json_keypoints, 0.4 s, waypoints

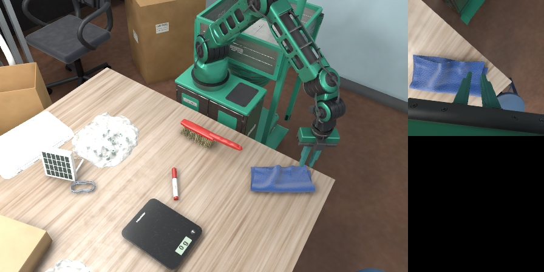R 500 519 71, 0 0 -100, -54 84 0, 22. Camera 1374 578 1046, -58 -34 -74, -55 84 5
{"arm": {"points": [499.9, 519.0, 191.3, 511.6, 501.6, 71.3, 488.7, 537.2, 71.3]}}

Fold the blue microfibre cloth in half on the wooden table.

{"arm": {"points": [500.4, 521.0, 141.9, 511.0, 503.1, 21.9, 489.5, 539.5, 22.0]}}
